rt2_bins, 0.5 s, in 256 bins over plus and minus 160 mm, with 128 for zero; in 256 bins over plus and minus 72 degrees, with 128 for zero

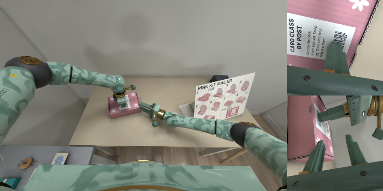R 447 19 112, 47 88 -5, 6 2 100, 40. L 476 139 79, 0 0 -100, -96 -26 0, 0. Base. Head 0 52. Camera 119 0 637, 62 0 -79, 1 -100 0

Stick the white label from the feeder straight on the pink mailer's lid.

0 122 103 146 128 128 128 105 128 154 174 128 128 128 162 128 128 128 128 128
